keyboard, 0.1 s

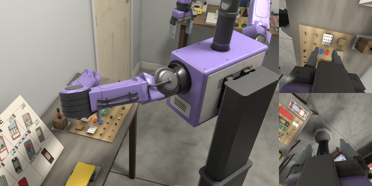R 214 605 1277, 0 100 0, 82 0 57, 94. L -189 886 977, 0 100 1, -96 0 29, 46. Base. Camera 962, 2 61 80, 100 -3 0

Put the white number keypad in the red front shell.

L> a2 f8 s4
